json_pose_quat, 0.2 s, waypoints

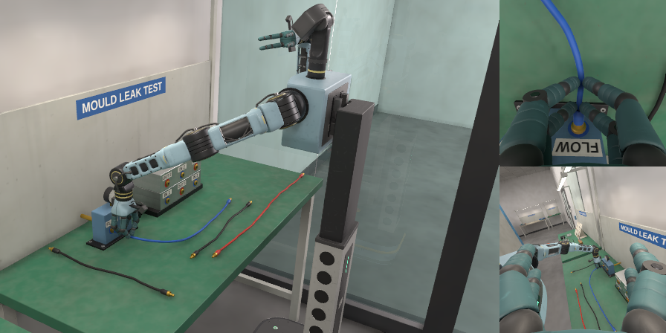R 298 -208 671, 26 96 -7, 93 -27 -23, 112, tips 19 -66 131, 19 66 131, -19 66 131, -19 -66 131. L 515 462 63, 0 0 -100, -2 100 0, 2, tips 19 7 132, 19 -11 132, -19 -15 132, -19 3 130. Base. Camera -482 1637 948, 39 -84 -38, -90 -44 7
{"right": {"position": [0.298, -0.208, 0.671], "rotation": [0.474, -0.629, -0.374, -0.491], "gripper": 0.112, "thumb": [0.019, -0.066, 0.131], "index": [0.019, 0.066, 0.131], "middle": [-0.019, 0.066, 0.131], "ring": [-0.019, -0.066, 0.131]}, "left": {"position": [0.515, 0.462, 0.063], "rotation": [0.001, -0.008, 1.000, -0.001], "gripper": 0.002, "thumb": [0.019, 0.007, 0.132], "index": [0.019, -0.011, 0.132], "middle": [-0.019, -0.015, 0.132], "ring": [-0.019, 0.003, 0.130]}, "base": [0.000, 0.000, 0.000]}

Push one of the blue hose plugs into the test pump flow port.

{"right": {"position": [0.307, -0.208, 0.669], "rotation": [0.475, -0.630, -0.372, -0.490]}, "left": {"position": [0.509, 0.461, 0.063], "rotation": [0.009, -0.009, 1.000, -0.002], "gripper": 0.000, "thumb": [0.019, -0.028, 0.104], "index": [0.019, 0.037, 0.087], "middle": [-0.019, 0.032, 0.092], "ring": [-0.019, -0.039, 0.089]}, "base": [0.001, 0.000, -0.002]}
